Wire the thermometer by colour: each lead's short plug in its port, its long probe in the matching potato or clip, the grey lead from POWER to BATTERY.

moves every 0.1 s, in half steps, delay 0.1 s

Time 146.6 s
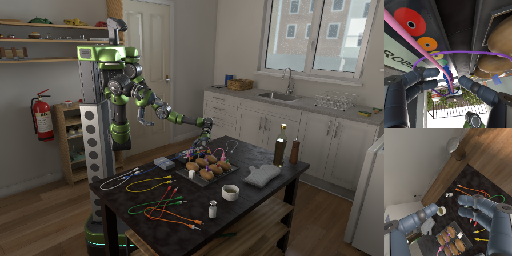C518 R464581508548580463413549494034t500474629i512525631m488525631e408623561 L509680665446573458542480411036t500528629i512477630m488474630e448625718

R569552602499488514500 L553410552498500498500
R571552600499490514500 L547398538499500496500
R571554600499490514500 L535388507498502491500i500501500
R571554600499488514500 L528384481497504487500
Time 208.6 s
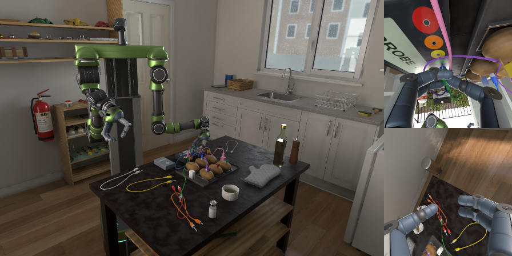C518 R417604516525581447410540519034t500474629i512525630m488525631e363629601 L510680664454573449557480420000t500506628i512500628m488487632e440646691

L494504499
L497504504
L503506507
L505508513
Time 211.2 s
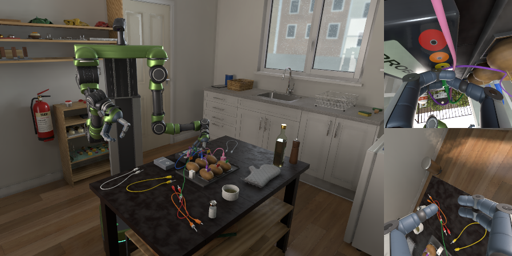C518 R416604515525581447411540519034t500474629i512525630m488525631e363629601 L510684666455573449557480420000t500506627i512503626m488486631e442646691

R497504504500502502500 L500510500
R489512502499504504500 L498502500500500500500t500482486i500507495m500521489
R481522502501504506500 L498500500t500489491i500501498m500517492
R473532503500506510500 L500498502t500498498i500493502m500509496
R458550506499508516500 L505490507t500514502i500481504m500495499
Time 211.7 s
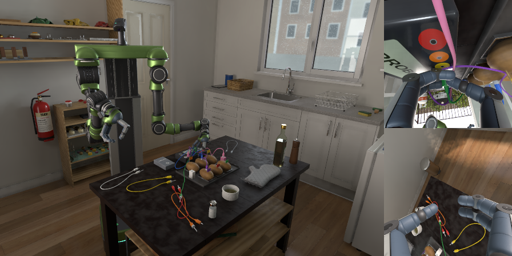C518 R414607516522582447410538521034t500474629i512525630m488525631e361631603 L510684666455573449557480420000t500506627i512502626m488486631e441646691

R443568507499512522500 L509478514t500521503i500476504m500488499
R435582507499514526500 L518462522t500524503i500472503m500486499
R431588506500514529500 L522448533t500512501i500484501m500490500
R429590506498514530500 L530430545t500503500i500494500m500497500
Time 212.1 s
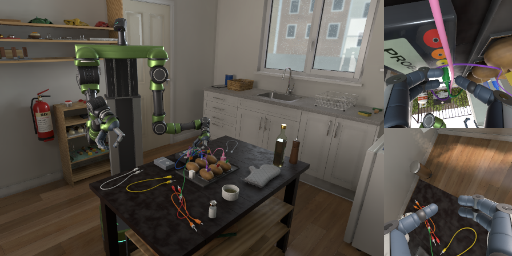C518 R406617516510583446408528526034t500474629i512525630m488525631e359634608 L512681668455573449557480420028t500524629i512480630m488477630e443646691

R429590506498516530500 L534414554498500498500t500498500i500501500
R431588506498516528500 L536400552500500488500
R435584507501514527500 L532400543504498478500m500501500
R446568505499512522500 L530412533508494471500
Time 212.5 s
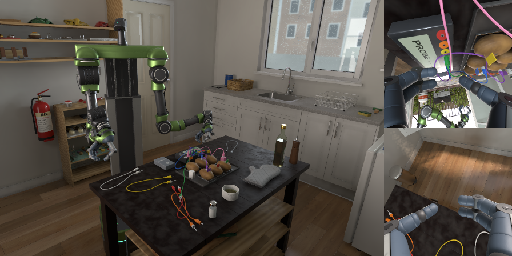C518 R393633517490583445407512534034t500474629i512525630m488525631e355639618 L518667676457574449557478421036t500527629i512474630m488474630e451646694

R458550504498508518500 L529432528509490467500
R475528503 L533446527510486463500
L537454530512484464500
L536456534512484464500
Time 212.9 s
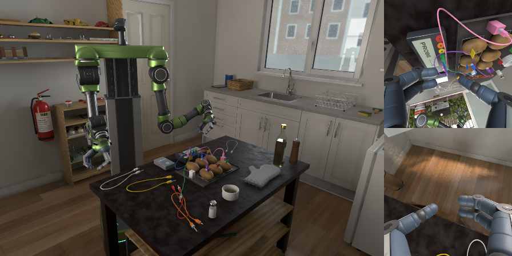C518 R385643517477581445408501539034t500474629i512525630m488525631e352641623 L525653682478585452556471423035t500526629i512475630m488475630e453645695

L535454536512484464500
L531450537512484464500
L526450534514482464500
L520454531511484468500
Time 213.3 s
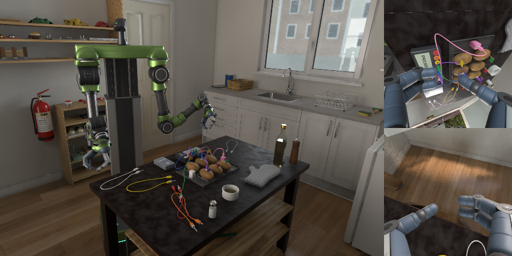C518 R385643517477581445408501540034t500474629i512525630m488525631e352641623 L531646688498590456556465425035t500526629i512475630m488475630e453645696

L514462523509488475500
L507476516505492485500
hold
hold
